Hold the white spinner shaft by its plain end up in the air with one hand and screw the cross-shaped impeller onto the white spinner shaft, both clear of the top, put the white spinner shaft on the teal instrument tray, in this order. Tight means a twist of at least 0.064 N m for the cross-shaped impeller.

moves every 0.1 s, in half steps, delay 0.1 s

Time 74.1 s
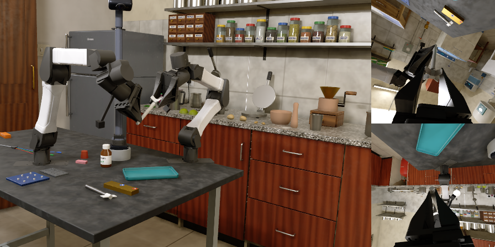C509 R463549564561559553426520564011 L474538579450537422587523456036

L498484501438578429500
L496482501440578432500
L494482500442580431500
L491482502442582431500
L491482502444582433500
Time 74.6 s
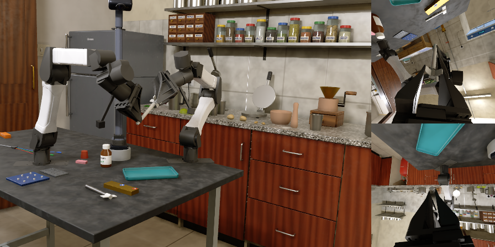C509 R463549564561559553426520564011 L475538578431544443534450420036

L489484501446576438500
L489486503454568446534
L489488503472544467500
hold
hold
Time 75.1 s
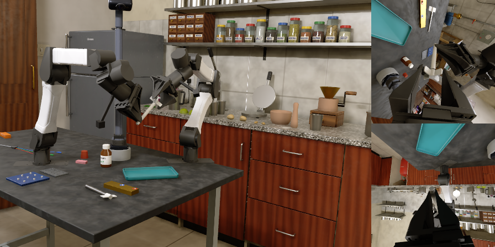C509 R463549564561559553426520564011 L475537578432563461461425447059

L495494503499504502500
hold
hold
hold
L495496503516478527500
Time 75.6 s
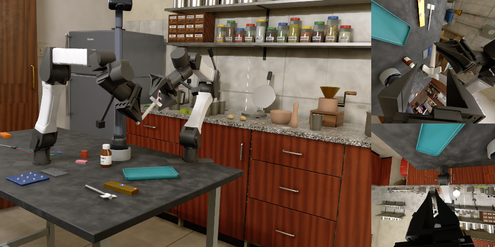C509 R463549564561559553426520564011 L475537578432562462459424449070

L495496503533452553500
L495504503548434569500
L499506502555428573500
L502504501558424576500
L502502501558424576500
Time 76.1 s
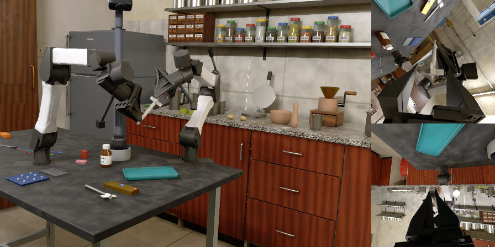C509 R463549564561559553426520564011 L474536579428543446525443422070

L500504500558424578500
L501504498558422576500
L501502498558420576500
L502498499560420576500
L503500497558422576500
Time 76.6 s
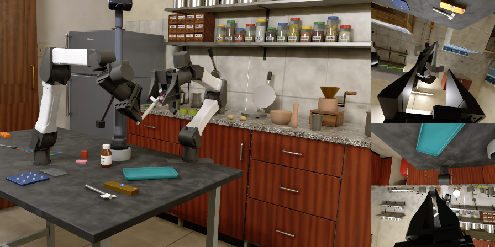C509 R463549564561559553426520564011 L474537579448534422585519451070

L503498497560420576500
L499494496560420576500
L500492494558420576494
L501496496555424573500
L501498498549434563460
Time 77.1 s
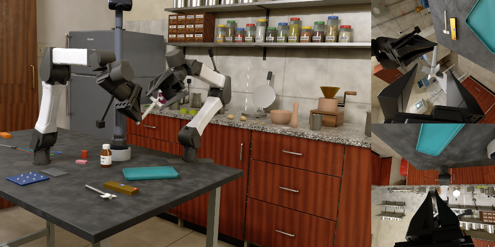C509 R463549564561559553426520564011 L474537578476551417559575529070

L500496500531458539460
L500496500514480518460
L500496500503494505460
L502496501500498500467
hold
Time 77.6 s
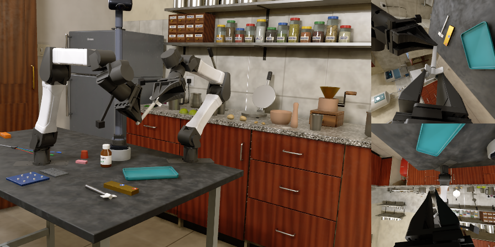C509 R463549564561559552426520564011 L474537577483560422530578554027

hold
L498496499
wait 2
L499496502481524478500
L499496502462550457500
L498500501447570436500
L498502501441576426500
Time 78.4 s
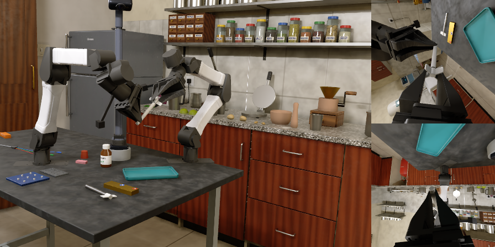C509 R463549564561559552426520564011 L474537578477552418554577534027

L499500504438580423500
L499498504438580423500
L499498502438578423500
L499498502438578423500
L499496502440580424500
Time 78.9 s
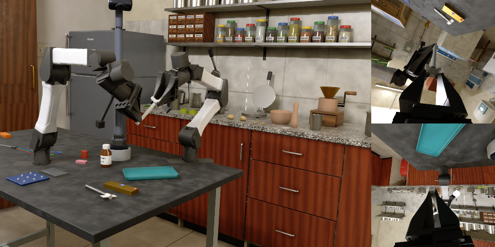C509 R463549564561559552426520564011 L474537578450535421586522455027

L499496502442580424500
L497492503441580426500
L497490503439582426500
L495488503441582426500
L493488502443580429500
